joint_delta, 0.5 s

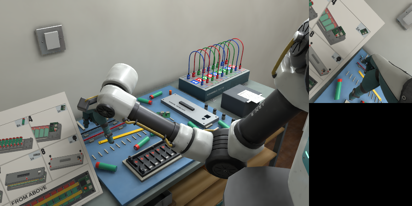R joints 16 15 106 -3 -89 30, 495 -356 119, 1 0 -100, 86 -50 1, 71, tips 15 -12 123, 15 104 124, 6 44 78, -10 40 70, -22 39 63. Torso joints 430. Base. Camera 207 231 595, 16 -84 -51, -98 -18 -1

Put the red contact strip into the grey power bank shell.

R495520483505519525474t500519501i500481502m500500496r500500496l501500497 B500500500
